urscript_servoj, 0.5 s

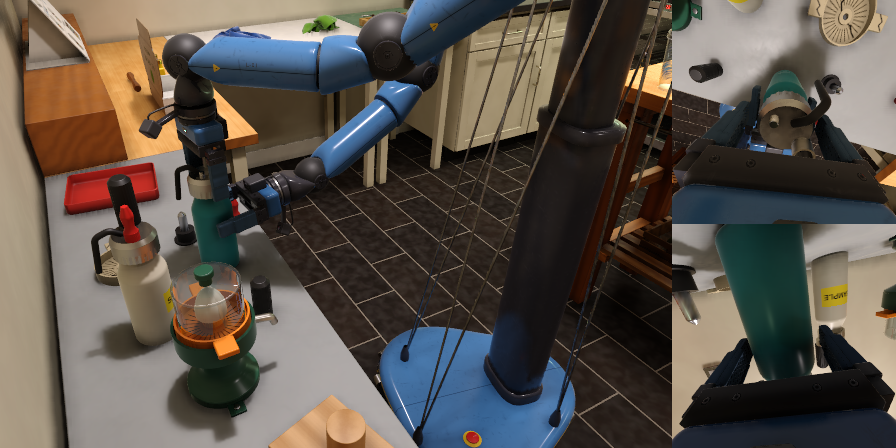R joints -19 10 54 1 20 -1, 643 -26 112, 95 31 -9, -31 95 0, 94. L joints -23 48 45 0 -92 -136, 642 -26 188, 0 0 -100, 35 -94 0, 94. Torso joints 840. Base. Camera 635 835 640, -22 -80 -55, -96 27 -1
servoj([-0.3278, 0.1796, 0.9450, 0.0241, 0.3528, -0.0210]) # right
rq_move(1) # right
servoj([-0.4044, 0.8310, 0.7780, 0.0035, -1.6094, -2.3763]) # left
rq_move(1) # left
set_torso([0.840])
set_base([0.000, 0.000, 0.0000])

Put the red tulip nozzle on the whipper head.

servoj([-0.3187, -0.0216, 1.2512, 0.0314, 0.1936, -0.0900]) # right
servoj([-0.4030, 0.7764, 1.0400, 0.0060, -1.7704, -2.3243]) # left
set_base([0.000, 0.000, -0.0001])
